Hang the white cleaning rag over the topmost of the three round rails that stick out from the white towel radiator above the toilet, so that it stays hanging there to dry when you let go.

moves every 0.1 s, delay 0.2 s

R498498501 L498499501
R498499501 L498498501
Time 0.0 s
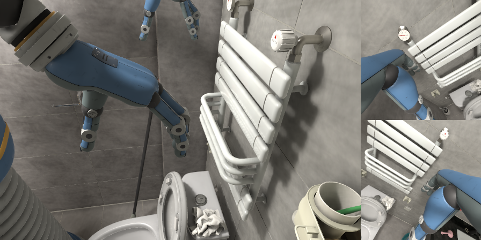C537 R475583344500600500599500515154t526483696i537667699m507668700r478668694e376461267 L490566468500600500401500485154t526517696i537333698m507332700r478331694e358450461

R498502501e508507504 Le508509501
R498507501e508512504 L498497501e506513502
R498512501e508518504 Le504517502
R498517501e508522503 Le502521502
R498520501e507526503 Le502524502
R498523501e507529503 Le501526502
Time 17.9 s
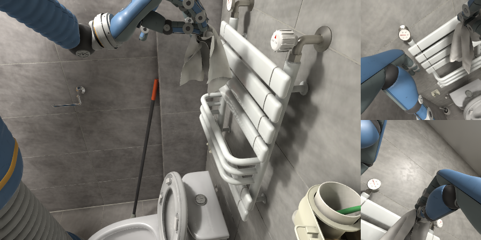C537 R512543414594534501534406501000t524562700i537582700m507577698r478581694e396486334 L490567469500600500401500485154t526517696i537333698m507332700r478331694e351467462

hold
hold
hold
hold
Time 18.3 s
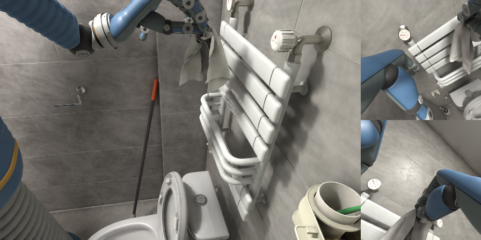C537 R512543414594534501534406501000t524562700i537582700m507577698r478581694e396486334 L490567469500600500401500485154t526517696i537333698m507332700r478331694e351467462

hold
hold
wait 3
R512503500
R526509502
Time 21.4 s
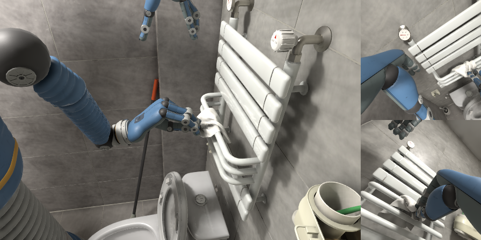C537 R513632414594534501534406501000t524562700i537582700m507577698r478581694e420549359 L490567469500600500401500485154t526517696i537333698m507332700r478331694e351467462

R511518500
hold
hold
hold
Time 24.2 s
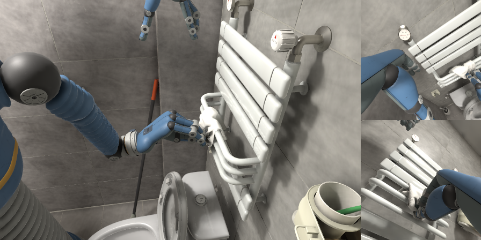C537 R518640414594534501534406501000t524562699i537582700m507577698r478581694e420557361 L490567469500600500401500485154t526517696i537333698m507332700r478331694e351466462

Rt502483500i499518500m500518501r500518500
Rt501484500i500518500m500511499
Rt500494500i500506499r500508500
Rr500503500
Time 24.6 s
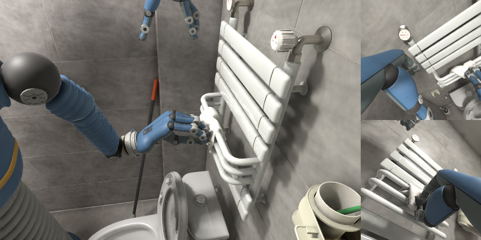C537 R518640414594534501534406501027t526548698i537602701m507601700r478601694e420557361 L490567469500600500401500485154t526517696i537333698m507332700r478331694e351466462

hold
hold
hold
R490497497500500501500
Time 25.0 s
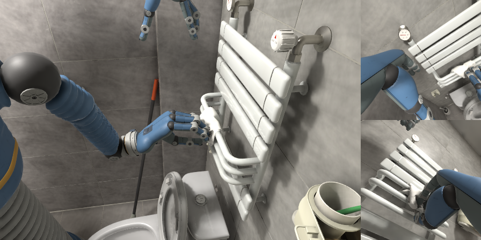C537 R518640414594534501534406501030t526547698i537603700m507603699r478604694e420557361 L490567469500600500401500485154t526517696i537333698m507332700r478331694e351466462

R478495496500500502500
R462493494500500503500
R451490492500500504500
R444489491500501505500
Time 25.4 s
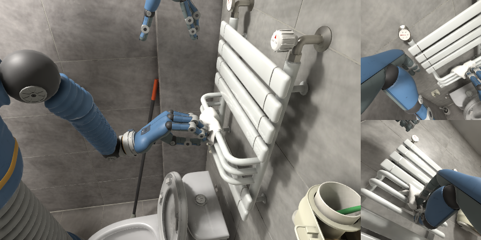C537 R514640414593536501536407501030t526547698i537603700m507603699r478604694e419554361 L490567469500600500401500485154t526517696i537333698m507332700r478331694e351466462

R441489491500501505500
R441489490500501506500e498480496
R443490491500501505500
R451491491500501505500
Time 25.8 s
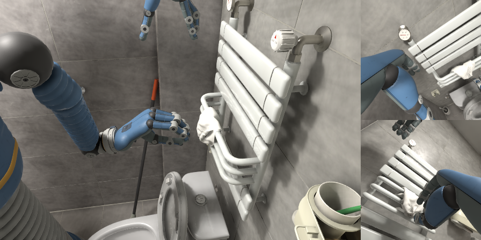C537 R496637411591541502541409501030t526547698i537603700m507603699r478604694e418546361 L490566469500600500401500485154t526517696i537333698m507332700r478331694e351466462

R461492493
R474494496
R485496497
hold
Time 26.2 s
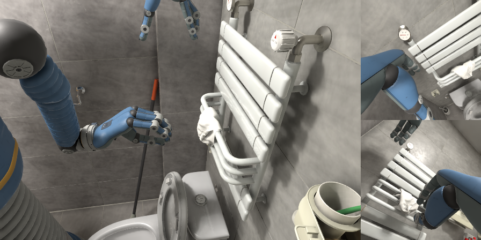C537 R482635409589545501545411501030t526547698i537603700m507603699r478604694e418541360 L490566469500600500401500485154t526517696i537333698m507332700r478331694e351467462

R497498499500500500500
hold
hold
hold
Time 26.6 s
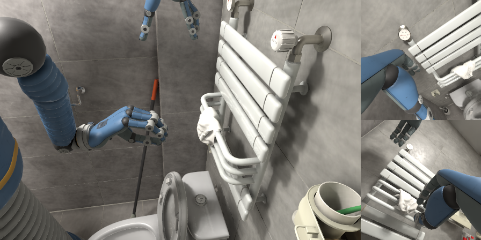C537 R481635409589545501545411501030t526547698i537603700m507603699r478604694e417541360 L490567469500600500401500485154t526517696i537333698m507332700r478331694e351467462

hold
hold
R499499499
hold
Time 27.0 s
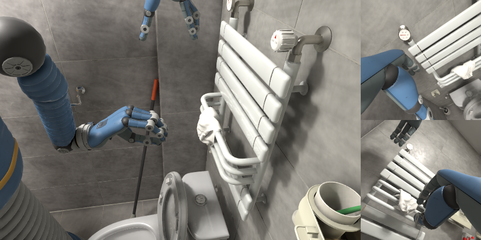C537 R481635409589545501545411501030t526547698i537603700m507603699r478604694e417541360 L490567469500600500401500485154t526517696i537333698m507332700r478331694e351467462

hold
hold
hold
hold
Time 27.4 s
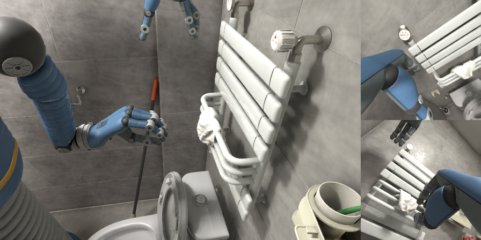C537 R481635409589545501545411501030t526547698i537603700m507603699r478604694e417541360 L490567469500600500401500485154t526517696i537333698m507332700r478331694e351467462

done
